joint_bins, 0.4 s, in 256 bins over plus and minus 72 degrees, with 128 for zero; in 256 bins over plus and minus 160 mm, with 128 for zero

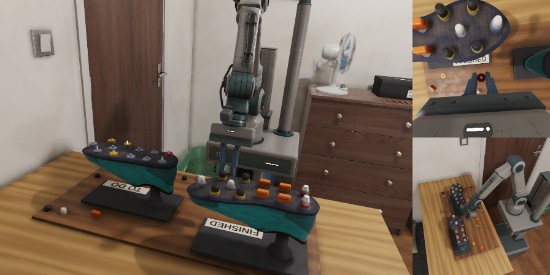R joints 3 15 10 124 -9 25 12, 519 38 977, 30 0 -95, 3 -100 0, 18. Torso joints 517. Base. Camera 1203 183 1334, -89 -27 -36, -31 95 6

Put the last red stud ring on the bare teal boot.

152 126 130 112 144 147 91 1 128 128 128 128
